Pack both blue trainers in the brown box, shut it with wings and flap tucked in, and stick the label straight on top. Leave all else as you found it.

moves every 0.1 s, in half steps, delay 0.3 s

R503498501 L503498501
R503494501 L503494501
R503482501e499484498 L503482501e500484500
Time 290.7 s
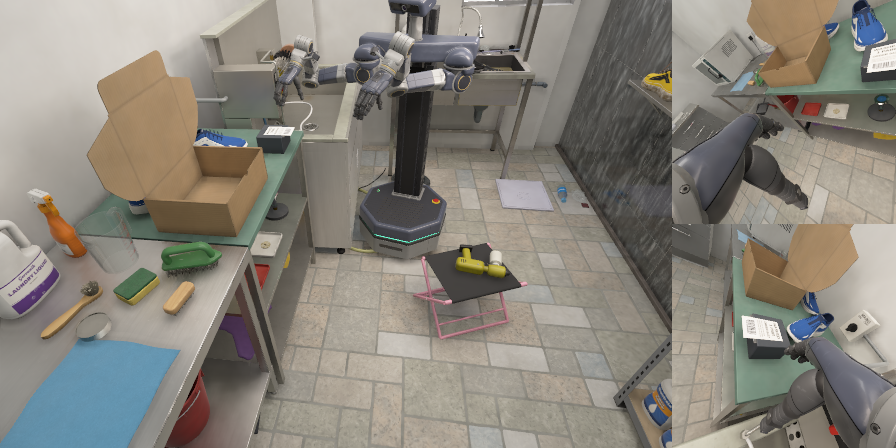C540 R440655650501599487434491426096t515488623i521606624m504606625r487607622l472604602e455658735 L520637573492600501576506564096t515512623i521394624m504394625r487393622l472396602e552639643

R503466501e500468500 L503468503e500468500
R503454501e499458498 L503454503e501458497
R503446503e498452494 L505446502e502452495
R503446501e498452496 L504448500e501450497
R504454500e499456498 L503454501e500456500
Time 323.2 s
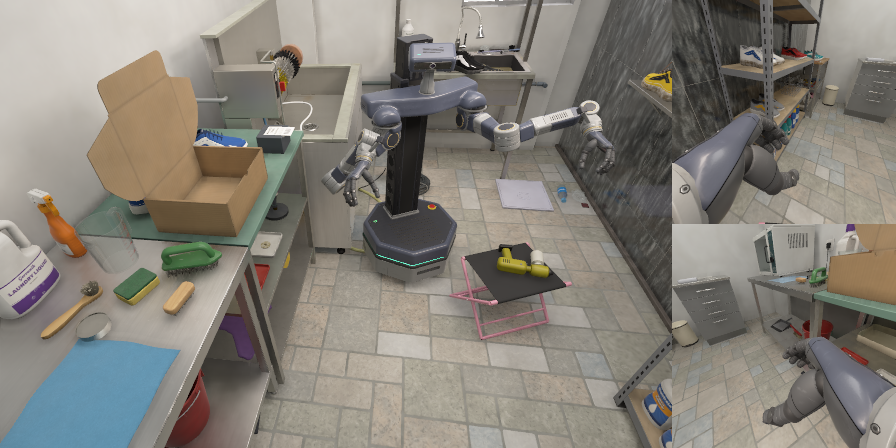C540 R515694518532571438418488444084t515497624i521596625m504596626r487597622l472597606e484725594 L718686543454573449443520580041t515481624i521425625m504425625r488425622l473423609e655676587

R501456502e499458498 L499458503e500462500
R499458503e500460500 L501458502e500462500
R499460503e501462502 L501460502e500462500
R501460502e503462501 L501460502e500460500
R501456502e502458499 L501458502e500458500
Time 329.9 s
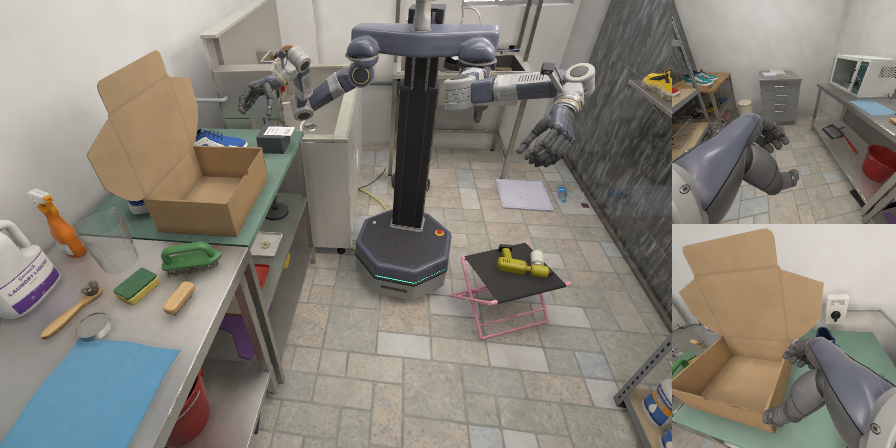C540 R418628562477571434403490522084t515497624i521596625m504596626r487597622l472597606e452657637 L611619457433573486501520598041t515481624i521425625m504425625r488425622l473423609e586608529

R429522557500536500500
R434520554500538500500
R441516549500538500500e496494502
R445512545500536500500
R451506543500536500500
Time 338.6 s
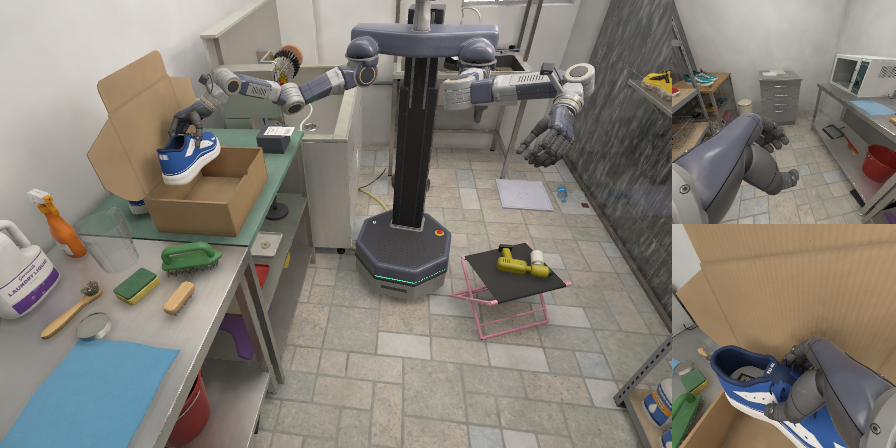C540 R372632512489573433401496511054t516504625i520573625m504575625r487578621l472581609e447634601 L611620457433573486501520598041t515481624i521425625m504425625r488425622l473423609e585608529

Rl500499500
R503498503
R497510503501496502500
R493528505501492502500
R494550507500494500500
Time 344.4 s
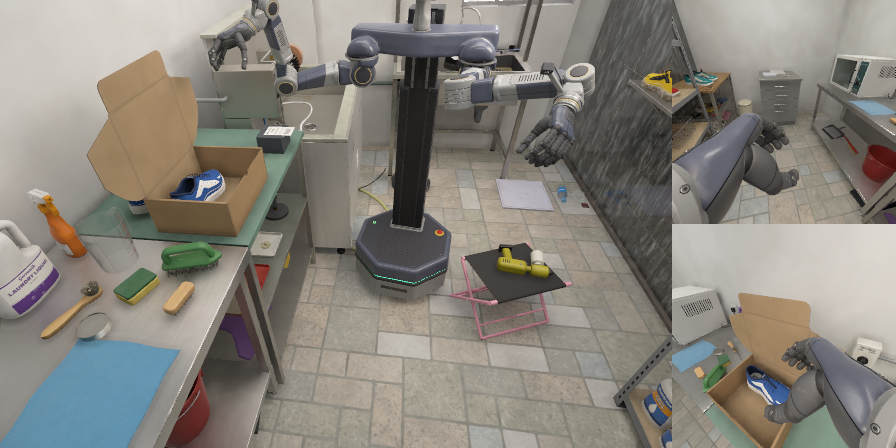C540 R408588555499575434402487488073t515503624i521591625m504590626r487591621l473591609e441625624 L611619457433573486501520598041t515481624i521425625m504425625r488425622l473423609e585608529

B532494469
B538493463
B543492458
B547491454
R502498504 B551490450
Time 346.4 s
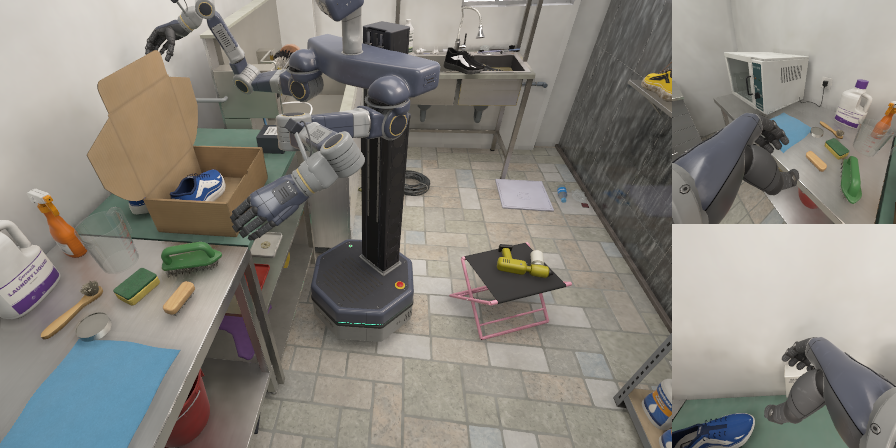C540 R334588597462575446412488545073t515503624i521591625m504590626r487591621l473591609e400625635 L445620401437573526556520581041t515481624i521425625m504425625r488425622l473423609e466608475

hold
hold
hold
hold
hold
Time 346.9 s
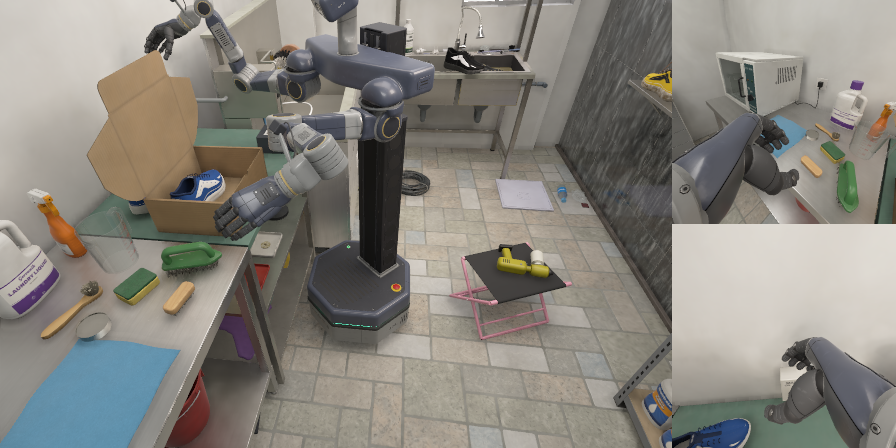C540 R333587599460575447413487547073t515503624i521591625m504590626r487591621l473591609e399624636 L440619401437573527558520579041t515481624i521425625m504425625r488425622l473423609e461608474

hold
hold
hold
R496500500501502506500t500497500i500503500m500504500r500503500l500505498
R486504497504504514500t500491500i500509500m500510500r500509500l500507497
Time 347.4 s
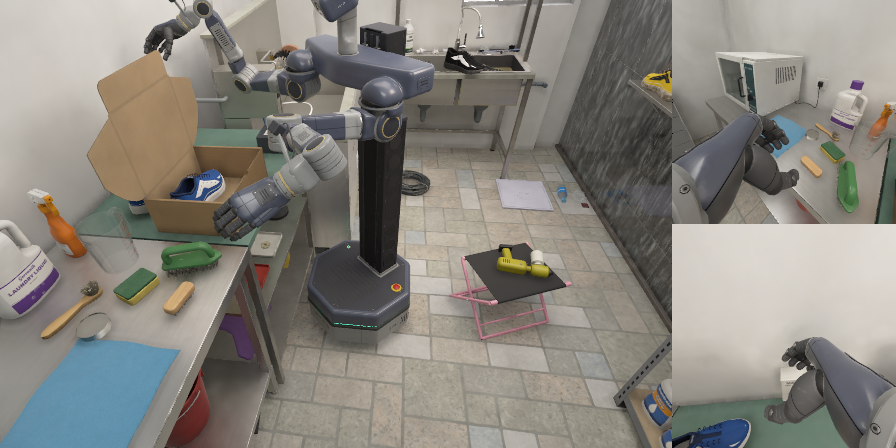C540 R332588599460575447413487547073t515503624i521591625m504590626r487591621l473591609e399625636 L439620401437573527558520579041t515481624i521425625m504425625r488425622l473423609e461608474

R475508498504506520500t500491500l500507497
R465514495505508526500l499506497
R459520489507508532500
R453528481506506534500
R448540466505498533500e511572480
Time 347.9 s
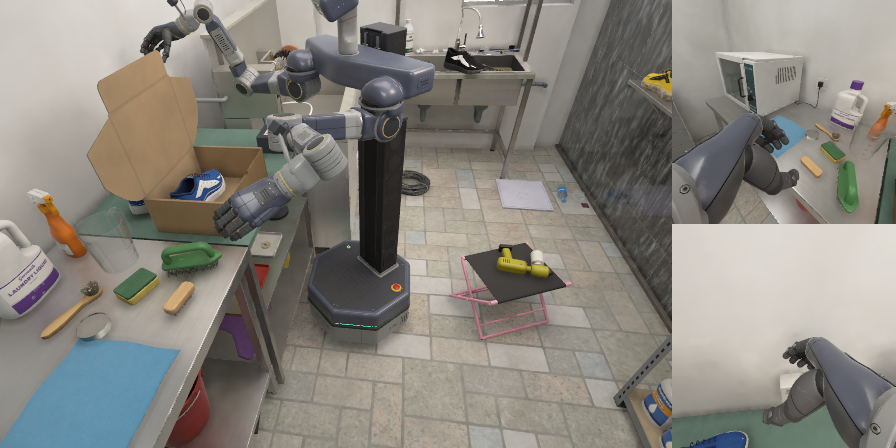C540 R329589599452572450416479550088t515495624i521599626m504599626r487599622l473595607e399629636 L439619401437573527558520579041t515481624i521425625m504425625r488425622l473423609e461608474

R447552453505492526500e511570476
R453560442503484516500e510558472
R464562435500476504500e506542473
R478560433498472494500e502526480
R488560436497470488500e497514484
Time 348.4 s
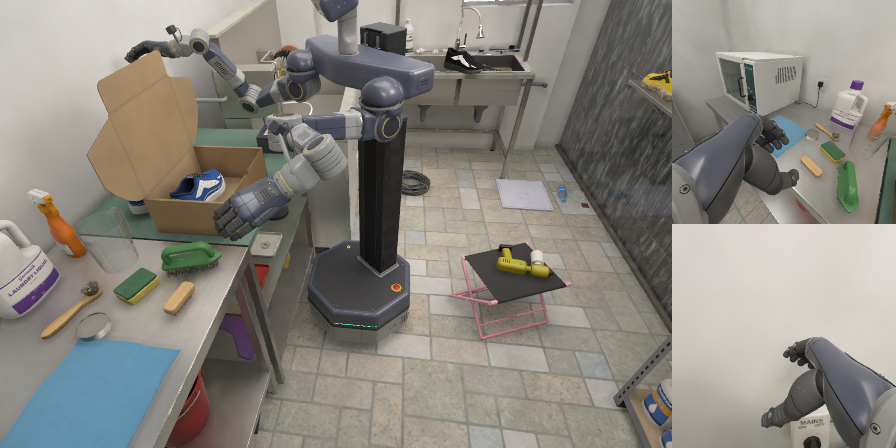C540 R314598592433558454426454548091t515494624i521600625m504600626r487600621l473596606e402646631 L439620401437573527558520579041t515481624i521425625m504425625r488425622l473423609e461608474

R493554438497470484500
R495548443498472481500
R501544445498472479500
R504544448498472479500
R505542450498472479500
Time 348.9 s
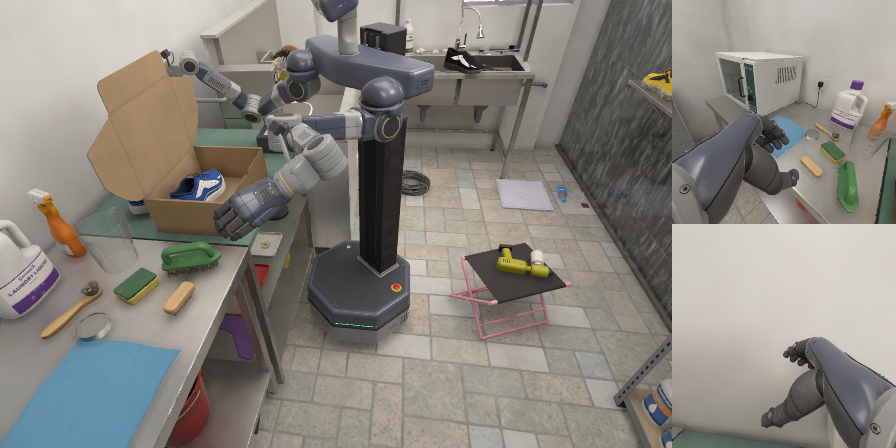C540 R308615573451561438413459528091t515493624i521600625m504600626r487600621l473596606e402653626 L439620401437573527558520579041t515481624i521425625m504425625r488425622l473423609e461608474

R505540450499474478500
R507540449499474478500
R509542450499474478500
R510542452498474479500
R510542452497474477500
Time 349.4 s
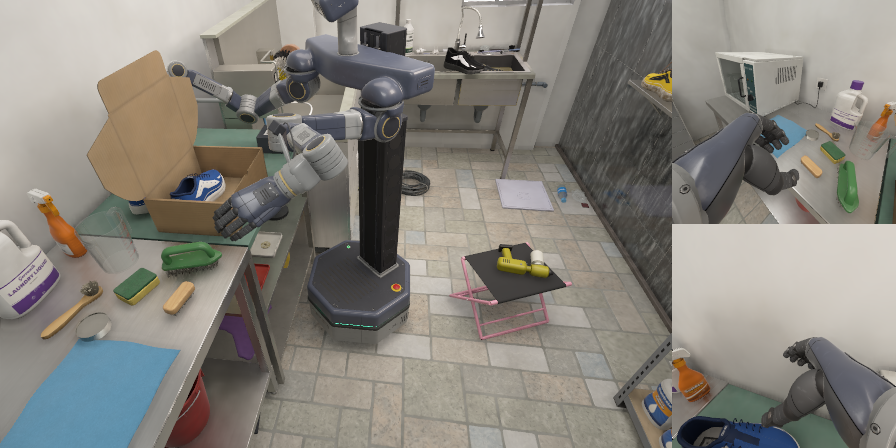C540 R309628558482567428403478504091t515493624i521600625m504600626r487600621l473596606e398651621 L439619401437573527558520579041t515481624i521425625m504425625r488425622l473423609e461608474

R513544453499474478500
R513544455500478480500e482480468
R510540463500484485500
R509532475500490489500
R508516488
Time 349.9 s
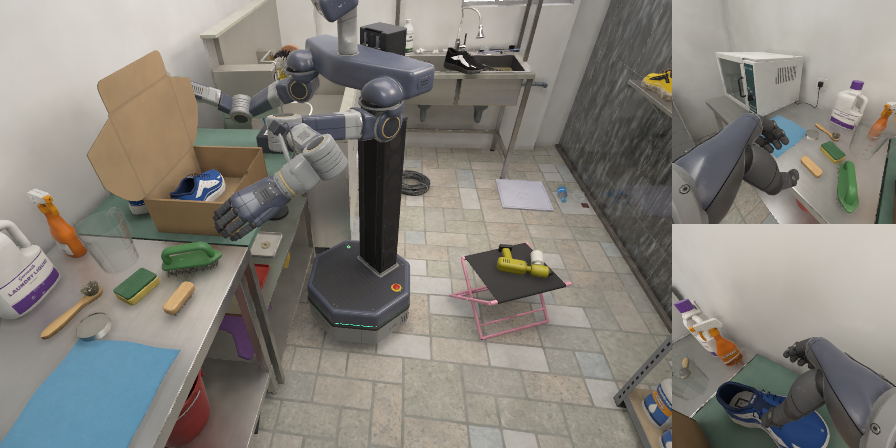C540 R312641544515566426402499479091t515493624i521600625m504600626r487600621l473596606e394647612 L439619401437573527558520579041t515481624i521425625m504425625r488425622l473423609e461608474

R506504498500498500500
hold
hold
hold
R502498499e498488510
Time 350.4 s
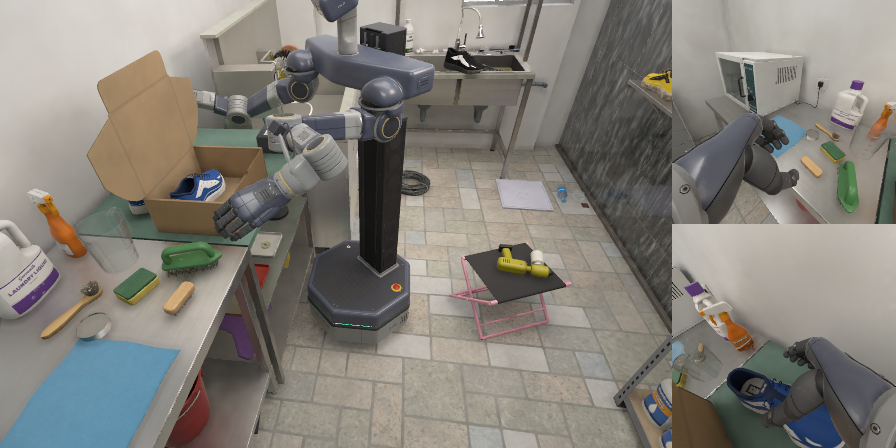C540 R314648538527564428405507470091t515493624i521600625m504600626r487600621l473596606e393646608 L439620401437573527558520579041t515481624i521425625m504425625r488425622l473423609e461608474

Re497478523
Re497474528
Re498474525
Re497470523
Re499468522
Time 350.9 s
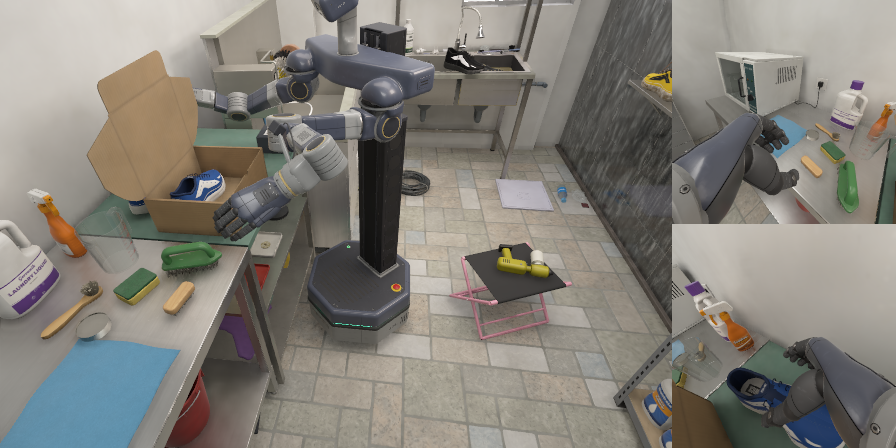C540 R314648538527564428405507470091t515493624i521600625m504600626r487600621l473596606e392644611 L439620401437573527558520579041t515481624i521425625m504425625r488425622l473423609e461608474

Re499472518
hold
hold
hold
R506516493
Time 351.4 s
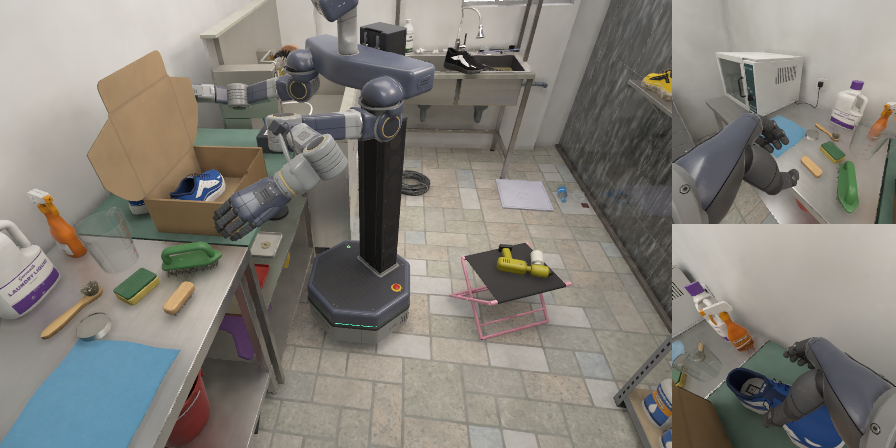C540 R314648538527564428405507470091t515493624i521600625m504600626r487600621l473596606e392636618 L439620401437573527558520579041t515481624i521425625m504425625r488425622l473423609e461608474

R509538485
R511558476500502500500
R513568470t500505500i500496500m500496500r500495500l499499501e507534491
R514566472i500495500
R513556479t500505500m500496500
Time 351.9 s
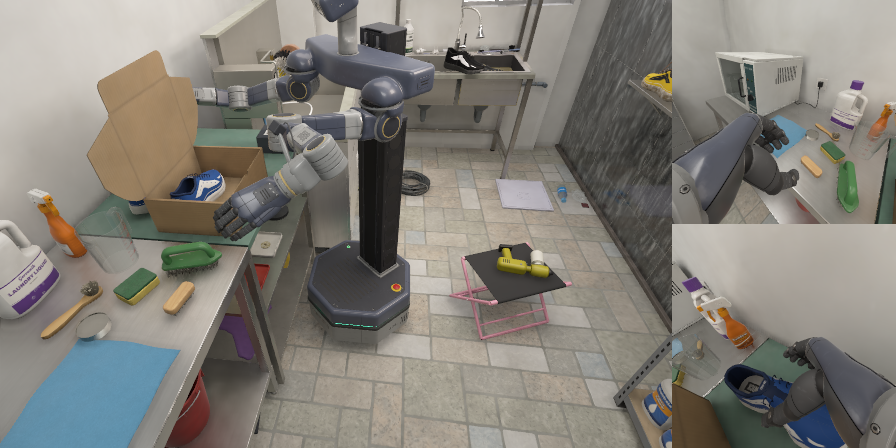C540 R315653536527564428405507470091t515493624i521600625m504600626r487600621l473596606e393639618 L439619401437573527558520579041t515481624i521425625m504425625r488425622l473423609e461608474

R511544485i500499500m500499500
R506532489t500509501i500496501m500497500
R504518494t500502500i500499500m500499500
Rt500506501i500497501m500498500l500501499
Rt500496500i500501500l500499500
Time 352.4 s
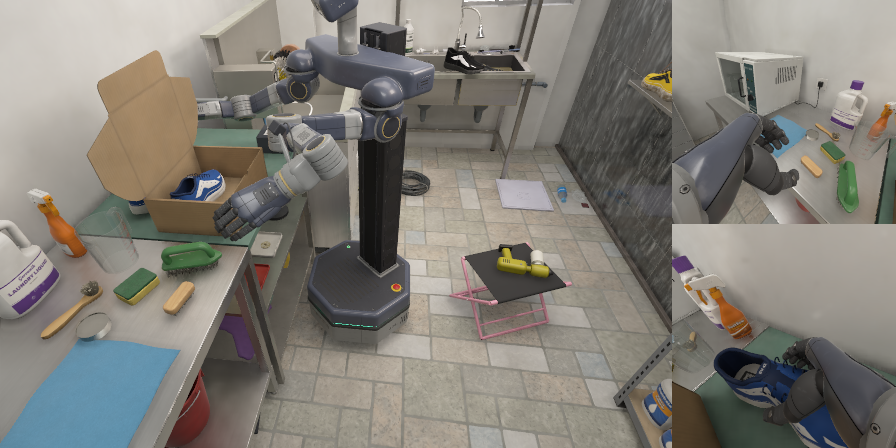C540 R317669530527564428405507471081t515499624i521595626m504596626r487595621l472595607e395648616 L439619401437573527558520579041t515481624i521425625m504425625r488425622l473423609e461608474

Rt500502500i500498500m500496500r500495500l500502499
Rt500508499i501492499m500488500r500488500
Rt500508499m500488500r500488500
Rt500509500i500491500m500488500r500501500
Rt500497500i500488500m500502500l500504498
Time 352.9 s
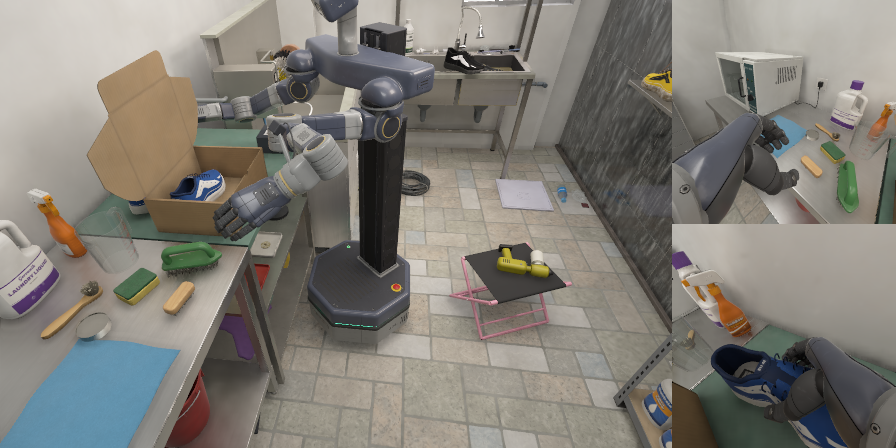C540 R317671530527564428405507471073t515504625i521592626m504592626r487593621l473597606e395649615 L439619401437573527558520579041t515481624i521425625m504425625r488425622l473423609e461608474

Ri500488500
Rt500505500i500499500m500498499r500499500
Rt501522499i499496499m500493499l500502499
Rt502535495i499491498m500490498r501496500
Rt503534495i499485498m500490499r501495500
